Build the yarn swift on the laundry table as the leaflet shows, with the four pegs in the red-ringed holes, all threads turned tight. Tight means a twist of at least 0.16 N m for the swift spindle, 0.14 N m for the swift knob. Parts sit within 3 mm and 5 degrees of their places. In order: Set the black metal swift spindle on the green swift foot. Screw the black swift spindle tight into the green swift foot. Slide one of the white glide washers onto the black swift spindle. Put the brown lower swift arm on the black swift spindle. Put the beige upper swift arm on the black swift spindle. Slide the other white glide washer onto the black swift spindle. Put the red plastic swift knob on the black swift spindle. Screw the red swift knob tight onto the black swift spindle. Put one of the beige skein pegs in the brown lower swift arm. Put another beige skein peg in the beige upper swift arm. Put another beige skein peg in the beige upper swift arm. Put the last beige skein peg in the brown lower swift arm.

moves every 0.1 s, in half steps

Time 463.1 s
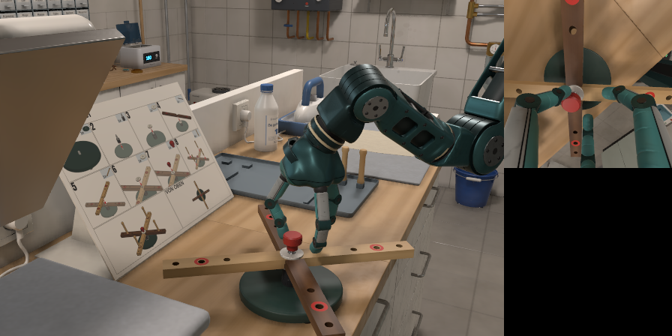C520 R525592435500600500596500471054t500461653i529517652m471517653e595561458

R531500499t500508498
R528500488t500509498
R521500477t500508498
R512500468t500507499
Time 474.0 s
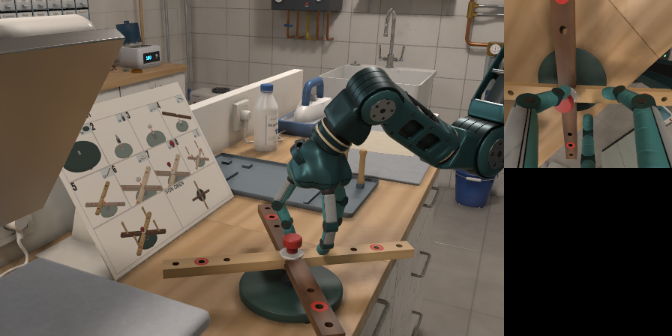C520 R528593435500600500596500470054t500461654i529517652m471517653e597563459

R522500476t500508499
R517500467t500507498
R504500459t500505499
R490500463
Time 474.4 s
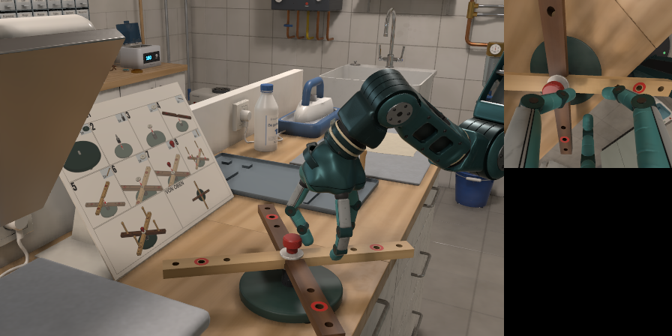C520 R531593430500600500595500470048t500470652i529517652m471517653e599563457

R479500473t500499500
R474500483t500497500
R472500494
R471498503t500496501
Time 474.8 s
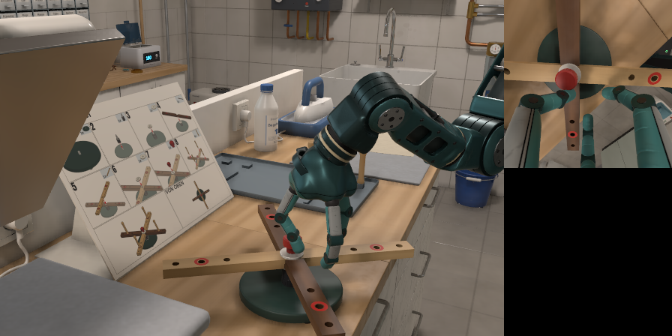C520 R527593425500600500596500471048t500470651i529517652m471517653e595559454

R471500514t500495502
R475500524
R486502533t500496501
R497502538
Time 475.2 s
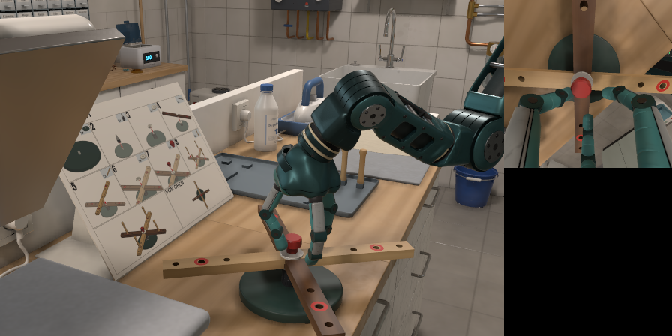C520 R521593428500600500596500471051t500465653i529517652m471517653e592558455

R511500538
R521500532
R528500517t500503500
R529500507
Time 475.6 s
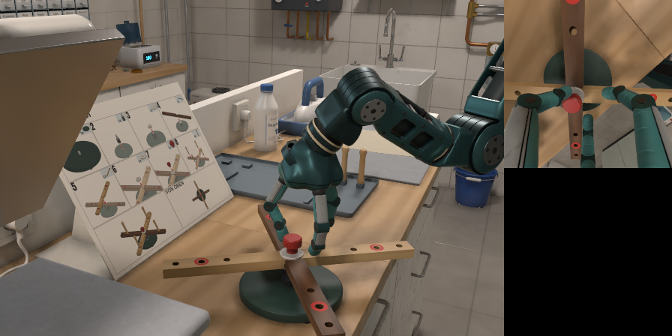C520 R525593435500600500596500471053t500462653i529517652m471517653e595561459

R518500502t500505499
hold
Rt500505499
hold
R500498500t500504499
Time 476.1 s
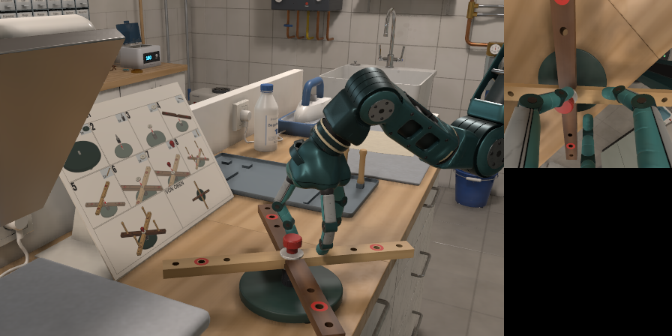C520 R527593436500600500596500470051t500466653i529517652m471517653e597562459

R497498507t500504499
R491498511
R474500501t500501499
R461500485t500498500
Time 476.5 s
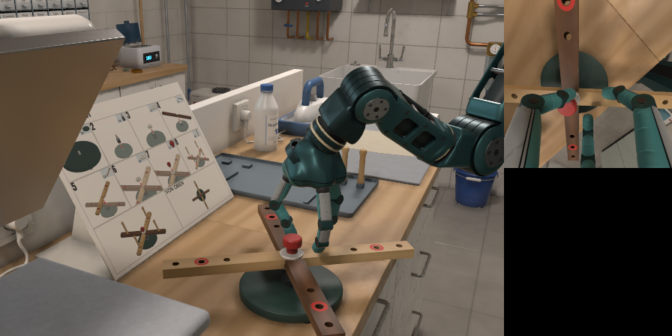C520 R524593437500600500596500471048t500469652i529517652m471517653e595561459

R471500486
Rt500498501
hold
hold
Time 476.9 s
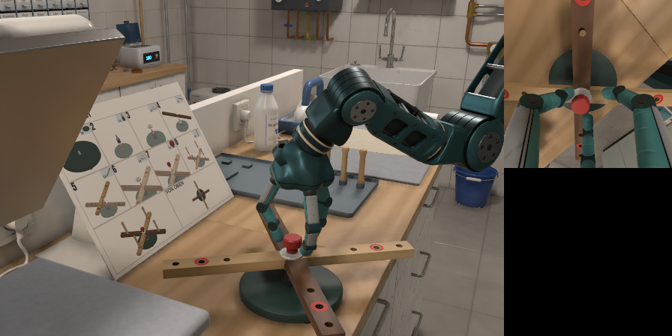C520 R521593435500600500596500471050t500467653i529517652m471517653e592559458

hold
hold
R497502499
R496502501
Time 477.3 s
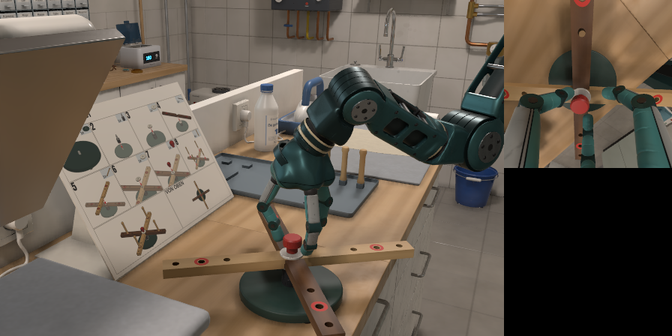C520 R521593435500600500596500471050t500467653i529517652m471517653e592559458

R498500501
hold
hold
hold
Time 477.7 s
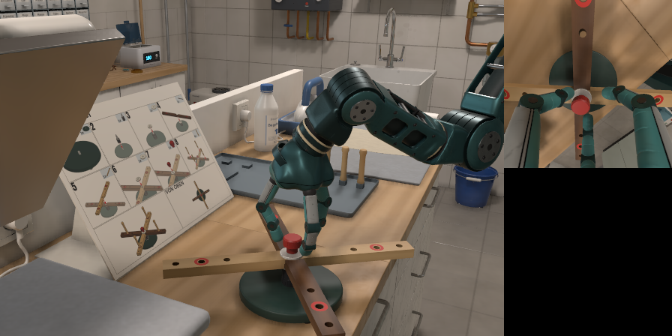C520 R520593435500600500596500471050t500467653i529517652m471517653e592559458

R495500496t500506500i496498501m505497500
R487500492
R487500492t500506500i496498500m505497500
R491502494t500502499i497498499m503498499
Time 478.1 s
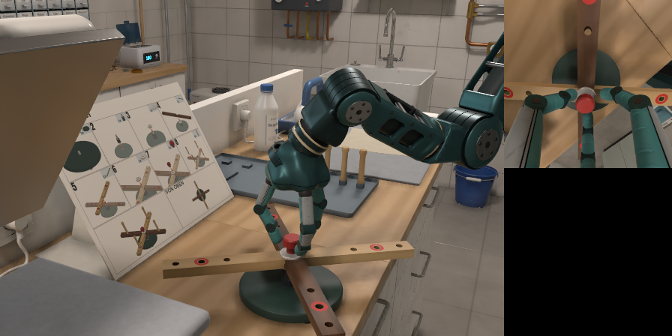C520 R519593434500600500596500471040t500472653i526515653m475514653e591558457

R495500496t500508497i490494496m510494496
Rt500501500i498499500m501499500
Rt500499501i500500501
R500500500m496502502
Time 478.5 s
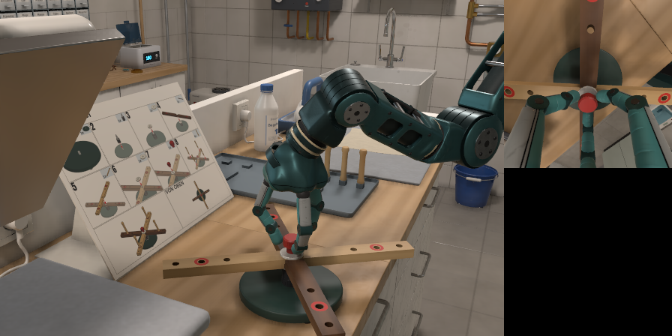C520 R518593433500600500596500471032t500475652i522513652m479512652e590557457

Rt500502501i499499501m501499501
Rt500505500i496498500m504497500
Rt500506500i495497500m505497500
Rt500506500i495497500m505497500
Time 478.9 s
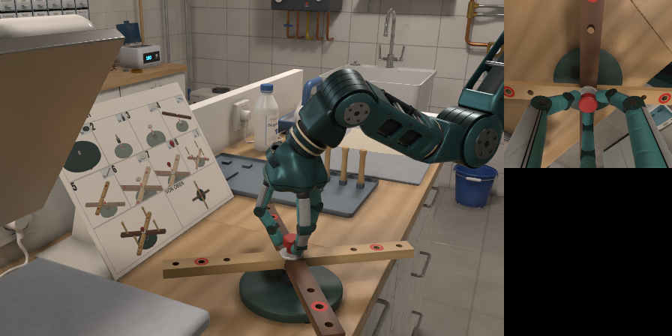C520 R518593433500600500596500471027t500479653i519511653m481511653e590558457

Rt500500499i495497500m501499500
Rt500513494i484491492m516491491
Rt500526486i470483479m531482478
Rt500531482i466480472m536479472
R500498500500502500500m535480473
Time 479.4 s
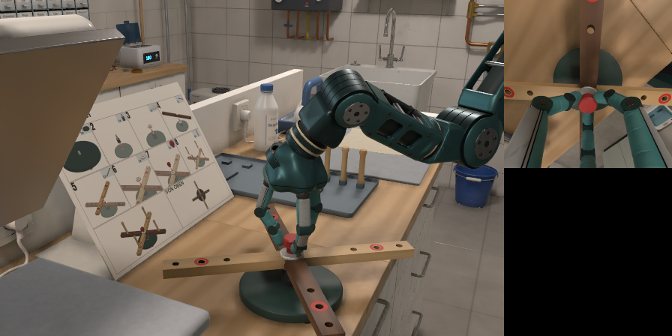C520 R518594433500600500596500470022t500480652i517510652m483510652e590558457

R500498500500516500500t500529483i467481474
R500498500500530500500
R500498500500536500500
R500498500500536500500
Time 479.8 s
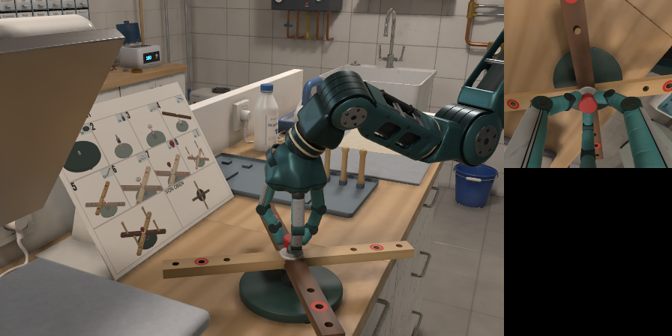C520 R518594433500600500587500451022t500480652i517510652m483510652e589556455

R500498500500538500500t500530481i466480472m536479471
R500498500500538500500t500533479i463478468m539477467
R500498500502538499500m539477467
R500498500502538499500m538477467
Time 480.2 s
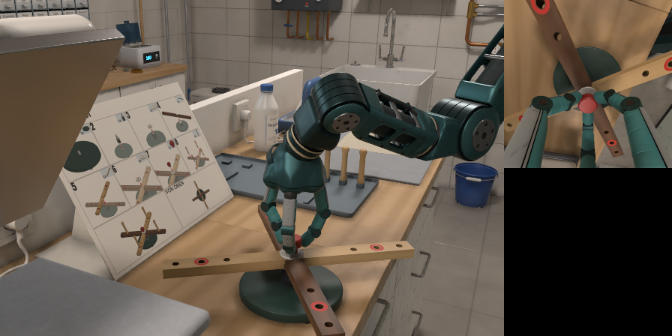C520 R518594433500600500570500429022t500480652i517510652m483510652e586553452

R500498500500538500500m538477467
R500498500500538500500
R500498500500538500500
R500498500500538500500
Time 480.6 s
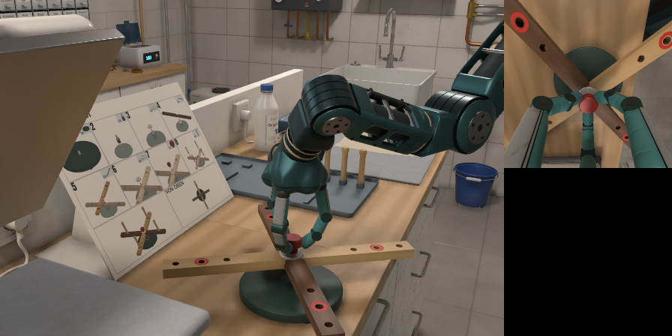C520 R518594433500600500549500413022t500482651i517510652m483510652e583549450

R502500499500492500500
hold
Rt500530481i462478467m539477466
hold
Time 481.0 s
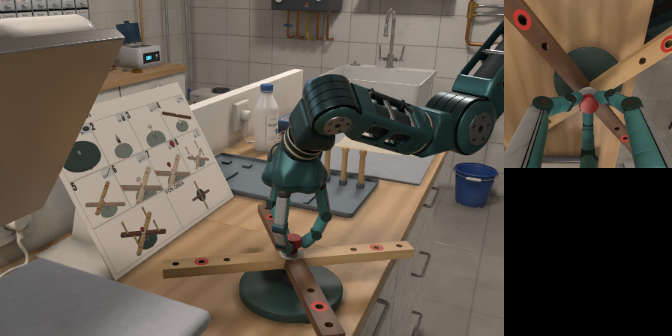C520 R518594433500600500555500416022t500482651i517510652m482510652e584550451

hold
R502500499500506500500
R502500499500510500500
R502500499500508500500
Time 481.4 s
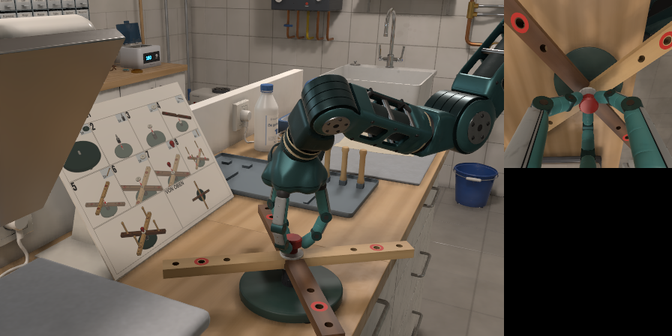C520 R518594433500600500551500414022t500482651i517510652m482510652e583549450

hold
hold
R502500499500508500500
R502500499500514500500
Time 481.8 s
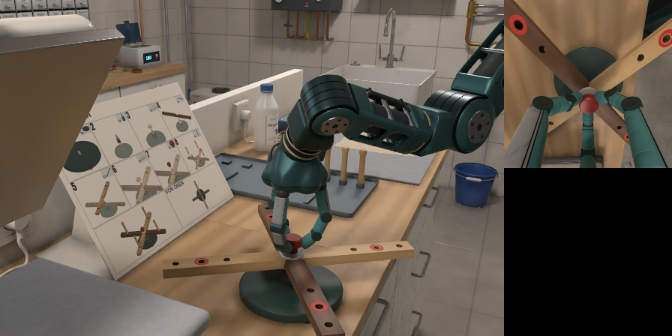C520 R518594433500600500549500413022t500482651i517510652m482510652e583549450

Ri461479466
hold
Ri461479466
Ri461479466
Rt500523487i468483477m532482477
R501498497t500508496i488494494m512493494
Rt500499500i500500501m500500501
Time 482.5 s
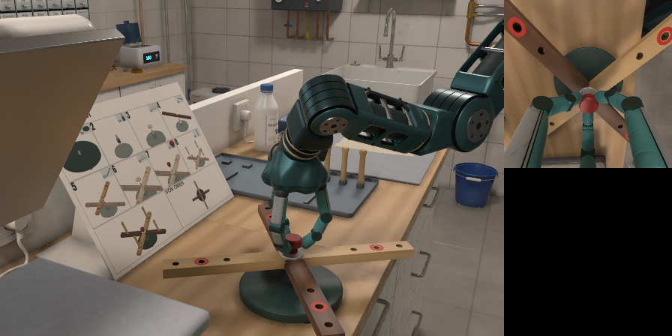C520 R518594433500600500547500412024t500481652i518510653m482510652e582549450

Rt500499500i501500500m499500500
R502498499t500499500i501500500m499501500
Rt500499499i501500499m498501499
R501496502t500496499i503502499m496502499
